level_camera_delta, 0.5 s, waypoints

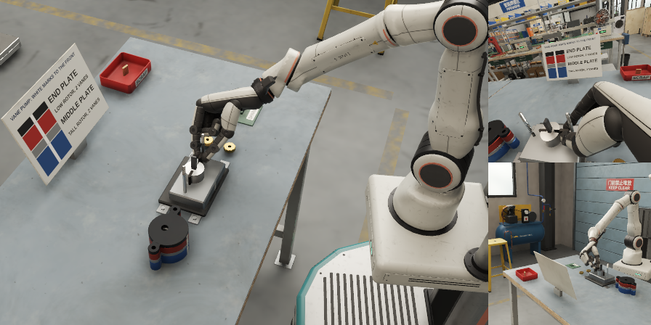R -57 1022 1001, -32 70 -64, -90 -1 44, 0, tips 21 55 176, 23 77 178, 9 64 89, -14 60 79, -31 60 72. Base. Camera 1097, 3 72 69, 100 -4 0

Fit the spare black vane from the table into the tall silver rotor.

R499505500t501509497i501492497m500500500r500500500l501500500 B500500500
